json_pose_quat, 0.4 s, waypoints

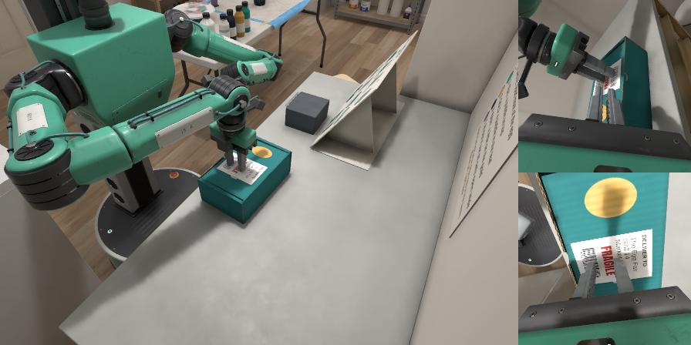R 548 -59 96, 1 1 -100, 100 -4 1, 28. L 484 25 129, 54 -80 -27, -43 1 -90, 7. Base. Camera 936 -546 689, -38 59 -71, 84 54 -1
{"right": {"position": [0.548, -0.059, 0.096], "rotation": [0.002, -0.720, -0.694, -0.008], "gripper": 0.028}, "left": {"position": [0.484, 0.025, 0.129], "rotation": [0.075, -0.364, 0.708, -0.601], "gripper": 0.007}, "base": [0.000, 0.000, 0.000]}

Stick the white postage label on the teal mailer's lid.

{"right": {"position": [0.548, -0.059, 0.105], "rotation": [0.002, -0.720, -0.694, -0.005], "gripper": 0.034}, "left": {"position": [0.486, 0.034, 0.132], "rotation": [0.074, -0.383, 0.712, -0.583], "gripper": 0.047}}
